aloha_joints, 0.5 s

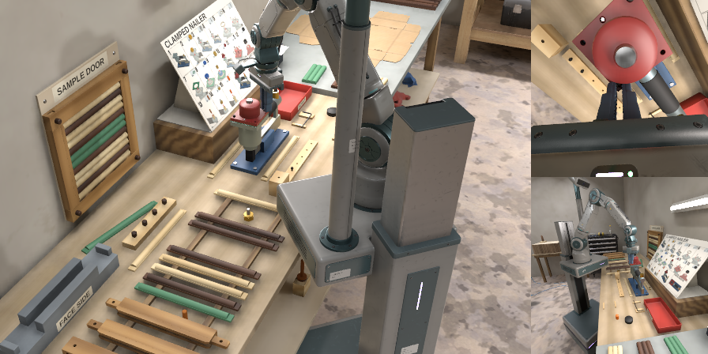R joints -37 27 -24 113 16 43 -101, 496 139 191, 0 0 -100, 97 25 0, 7. Torso joints 532. Base. Camera -1114 654 1179, 77 -24 -59, -31 -95 -1
[-0.652, 0.471, -0.424, 1.975, 0.283, 0.747, -1.765, 0.06, 0.532, 0.000, 0.000, 0.000]

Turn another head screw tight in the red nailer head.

[-0.831, 0.513, -0.642, 1.987, 0.431, 0.774, -0.993, 0.15, 0.532, 0.000, 0.000, 0.000]
